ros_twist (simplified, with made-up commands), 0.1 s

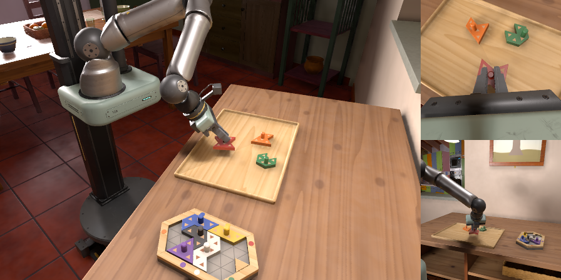R 527 119 67, 38 52 -76, 81 -59 0, 12. Base. Camera 1028 -481 593, -56 60 -57, 73 68 0

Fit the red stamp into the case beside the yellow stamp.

twist: {linear: {x: 0.001, y: 0.003, z: 0.009}, angular: {x: 0.00, y: 0.00, z: 0.00}}
gripper: {position: 0.000}
cmd_vel: {linear: {x: 0.000, y: 0.000}, angular: {z: 0.00}}
